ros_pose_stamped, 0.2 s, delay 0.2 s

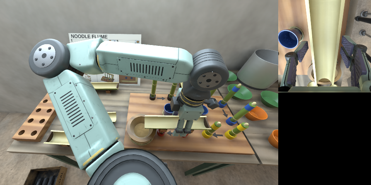R 413 -184 124, 0 0 -100, -98 18 0, 72. Base. Head -8 48. Camera 234 -11 518, 66 -9 -74, -14 -99 0
pose: {position: {x: 0.4131, y: -0.1839, z: 0.1235}, orientation: {x: -0.640, y: 0.769, z: -0.002, w: 0.001}}
gripper: {position: 0.0719}
base: {forward: 0.0000, left: 0.0000, turn_left: 0.000}
head: {pan: -0.140, tilt: 0.839}

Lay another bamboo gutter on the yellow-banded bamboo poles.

pose: {position: {x: 0.4130, y: -0.1839, z: 0.1438}, orientation: {x: -0.640, y: 0.769, z: -0.001, w: 0.001}}
base: {forward: -0.0001, left: 0.0001, turn_left: 0.000}
